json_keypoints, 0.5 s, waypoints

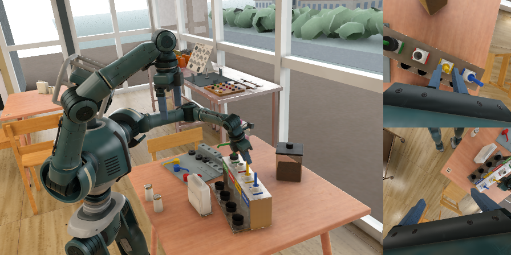R 406 -94 1466, 0 0 -100, 0 100 0, 110. L 570 314 1081, 26 22 -94, 64 -77 0, 25. Base. Camera 788 -996 1804, -31 87 -38, 95 30 -8
{"right": {"points": [406.0, -93.7, 1586.3, 406.0, -158.7, 1466.3, 406.1, -28.7, 1466.3]}, "left": {"points": [539.2, 287.6, 1193.7, 584.5, 296.5, 1080.7, 555.5, 331.3, 1080.9]}, "base": [0.0, 0.0, 0.000]}

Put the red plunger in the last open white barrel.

{"right": {"points": [405.7, -93.8, 1586.3, 405.8, -158.7, 1466.3, 405.9, -28.7, 1466.4]}, "left": {"points": [506.9, 369.9, 1255.5, 550.9, 375.8, 1141.3, 518.1, 412.6, 1141.2]}, "base": [-0.2, 0.0, 0.000]}
